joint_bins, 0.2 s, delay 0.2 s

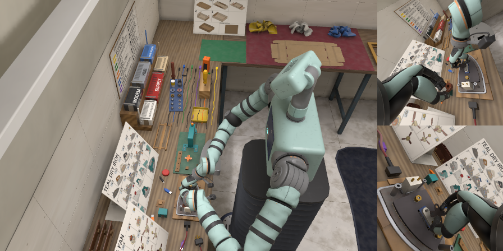R joints 35 13 -69 84 26 -78 85, 399 30 67, -1 -5 -100, 96 29 -2, 9, tips 15 24 90, 14 56 92, 5 36 57. L joints 28 59 -47 119 71 -60 24, 386 175 203, 0 0 -100, -65 76 0, 10, tips 13 -27 105, 19 -50 105, 6 -50 106. Torso joints 400. Base. Camera 275 881 1487, 9 -67 -74, -99 -12 -1

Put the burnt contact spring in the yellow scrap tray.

128 129 133 137 134 118 127 21 128 128 128 128 128 128 128 128 128 128 128 128 128 128 128 128 0 128 128 128 128 128 128 128 128 128 128 128 128 128
